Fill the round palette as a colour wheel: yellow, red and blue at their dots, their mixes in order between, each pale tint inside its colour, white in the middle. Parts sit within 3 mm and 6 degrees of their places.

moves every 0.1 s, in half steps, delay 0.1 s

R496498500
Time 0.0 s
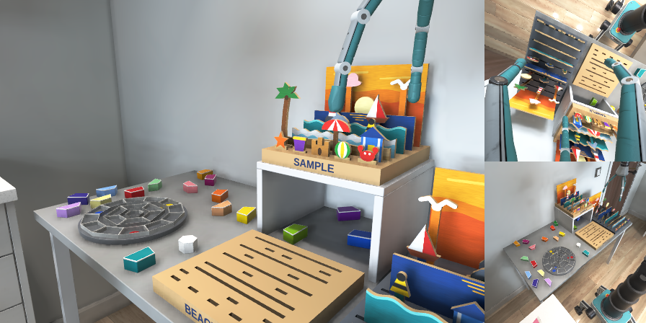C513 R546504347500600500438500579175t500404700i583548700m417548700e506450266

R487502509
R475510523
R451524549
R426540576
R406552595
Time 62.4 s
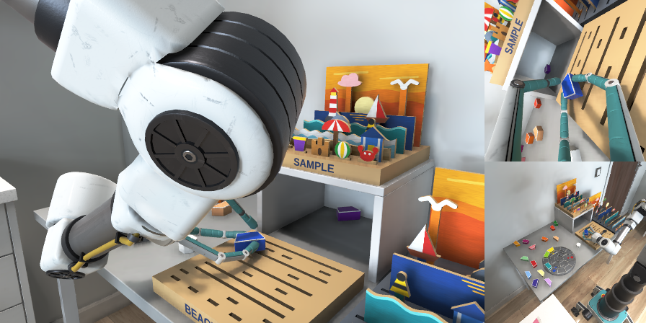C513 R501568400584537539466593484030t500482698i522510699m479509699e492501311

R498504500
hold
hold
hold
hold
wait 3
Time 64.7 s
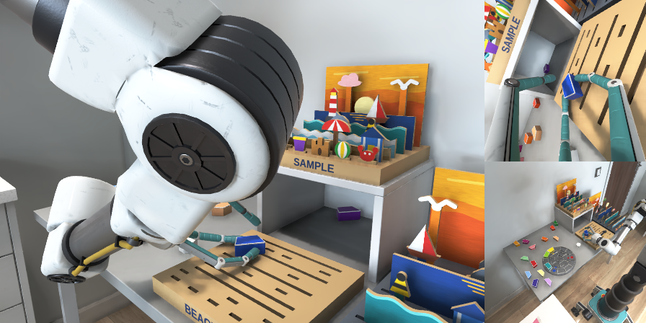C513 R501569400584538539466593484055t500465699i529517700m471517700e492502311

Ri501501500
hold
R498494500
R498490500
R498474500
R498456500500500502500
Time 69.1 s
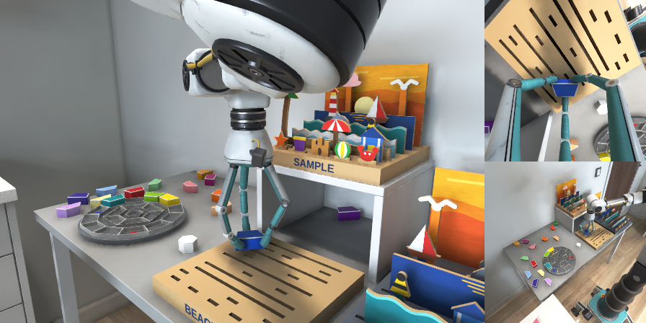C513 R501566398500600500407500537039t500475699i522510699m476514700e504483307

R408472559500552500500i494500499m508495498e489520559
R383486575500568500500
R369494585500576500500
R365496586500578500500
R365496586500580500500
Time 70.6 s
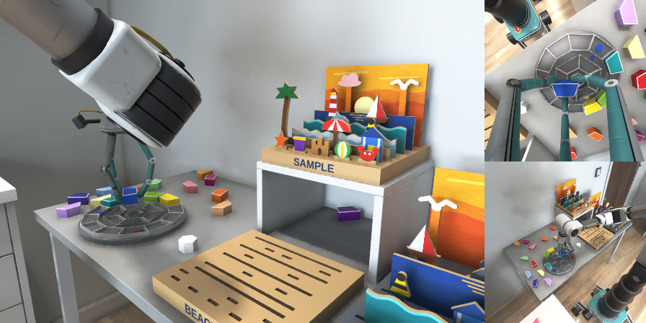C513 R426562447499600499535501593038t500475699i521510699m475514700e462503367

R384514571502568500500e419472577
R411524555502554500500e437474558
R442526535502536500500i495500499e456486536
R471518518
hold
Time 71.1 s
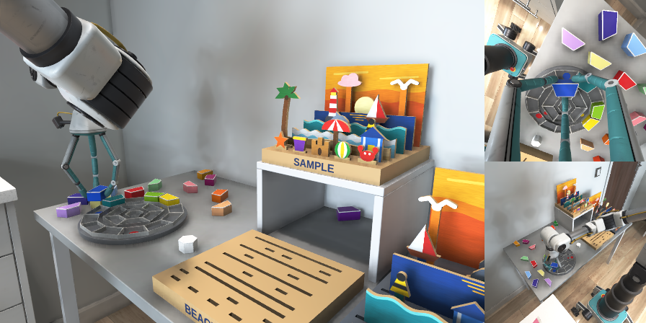C513 R407566460500600499570501572038t500475699i521510699m475514700e449499379

hold
hold
hold
Ri494501499m508495498
hold
R500498496
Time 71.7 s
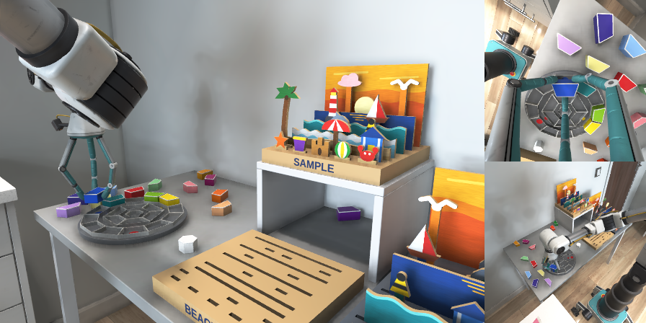C513 R406566460499600500571500571038t500475699i521511699m475514700e448499379

Ri496498499m509496498
hold
hold
Ri495500499m508495498
hold
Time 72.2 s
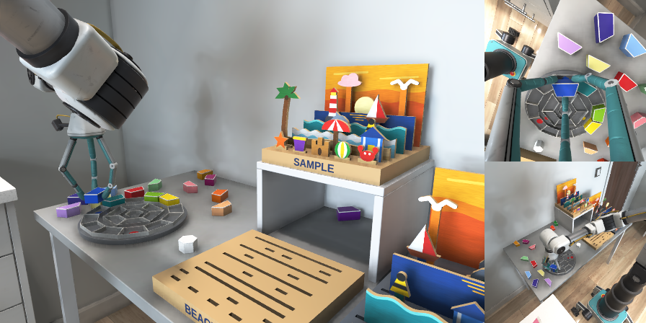C513 R406566460499600500571500571038t500475699i521510699m476514700e449500378

hold
R498518500498502500500
R498536500498506500500
R496542498
R498536498
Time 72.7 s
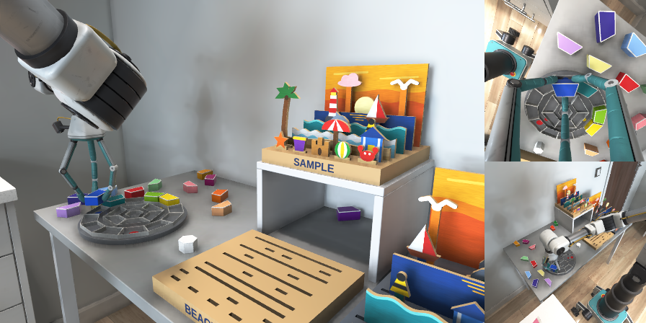C513 R406570460499600499572501570038t500475699i521510699m475514700e447501378

R498526498
R498518498
R498510500i494501499m508494498
hold
hold
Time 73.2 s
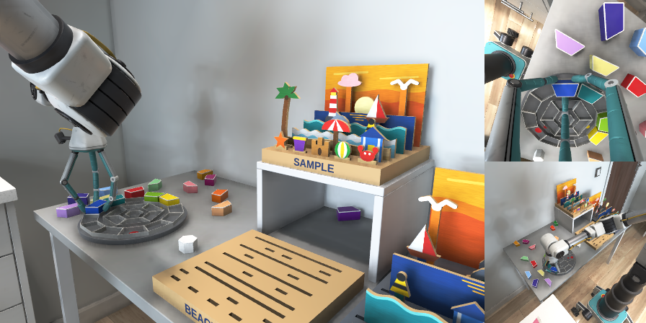C513 R406575460499600499572501569038t500475698i521510698m475514700e446502378

hold
Rt500501500i497501500m504497499
R498498498t500499500i500500501m501500500
R498496498i501501500m499501500
R500490498t500498500i502501500m499501500
R500474500t500497500i502502500m498501500
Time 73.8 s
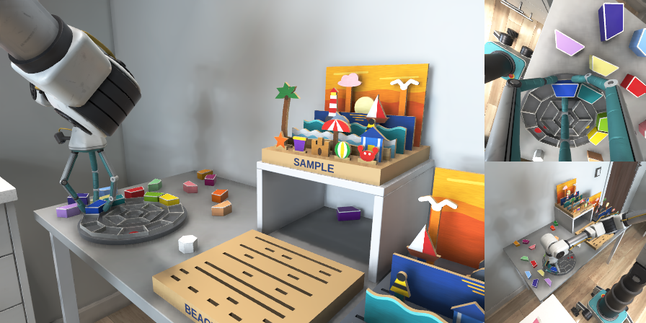C513 R406574460499600499572501569041t500474699i522510698m473515700e446502377

R500454500t500497500i503502500m498501500
R498436500t500494500i507505500m496502499
R498430498500500498500t500495501i506505501m498502500
R498444498t500496501i505504501m499501500e513480511
hold
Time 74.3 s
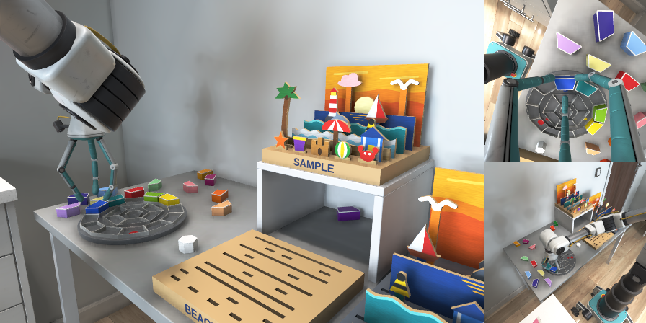C513 R406564460500600500572501569054t500467699i528516699m470517700e448499379

R498486500t500499500i501501500
R498496500500500500500
hold
hold
R498498498
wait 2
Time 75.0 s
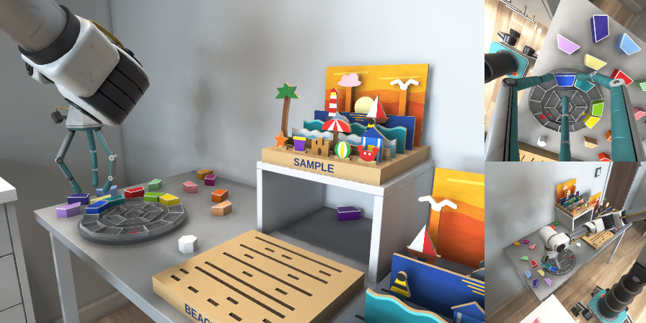C513 R406562460500600500572500569056t500466699i530517699m470517700e449498379

R500498498 B501500502
R502498496500502500500 B502500504
R504498494 B502499506
R506498492500504500500 B503499507
R507498488500504500500 B504499509
R509498486500506500500 B505499511
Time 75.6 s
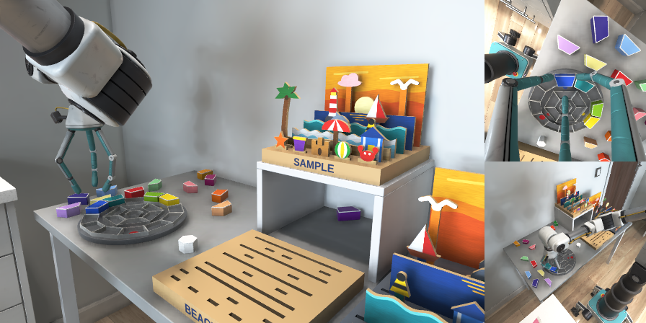C513 R406562460500600500572500569056t500466699i530517699m470517700e450499381

R511500487500506500500 B506499513
R513498485500508500500 B507499514
R515498483500508500500 B507498515
R517498483500508500500 B507498517
R517498479500508500500 B508498519
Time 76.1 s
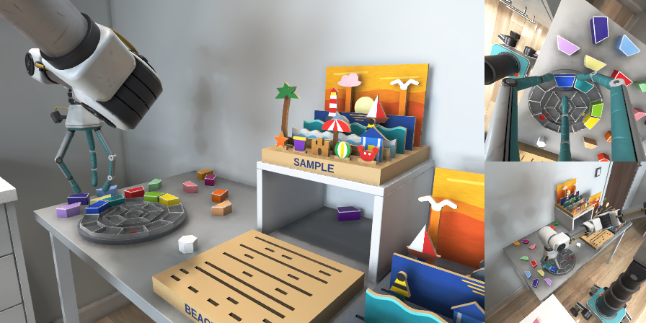C513 R405562460500600500572501569056t500466699i530517699m470517700e454501383

R519498479500510500500 B509498520
R519498477500510500500 B510498520
R521498475500512498500 B510498521
R521500475500512498500 B510498523
R521498475500512500500 B510498524
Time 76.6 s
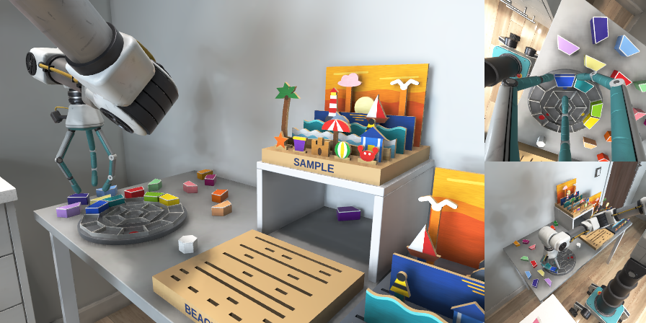C513 R405562460500600500572500570056t500466699i530517699m470517700e459504388

R523500475500512500500 B511498524
R523498475500512500500 B511498524
R524500473500512500500 B511498524
R524498473500512500500 B511498524
R524498473500512500500 B511498524
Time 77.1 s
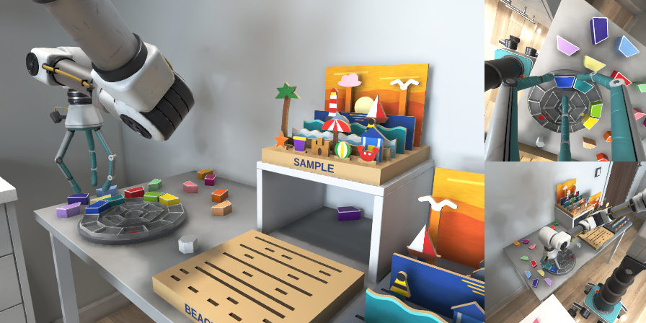C513 R405562461499600500571500570056t500466699i530517699m470517700e465507393

R524498473498514498500 B511498525
R524500473498514498500e523508481 B511498524
R521500475500512500500 B511497523
R521498475500512500500 B510497523
R521498475500512500500 B510498523
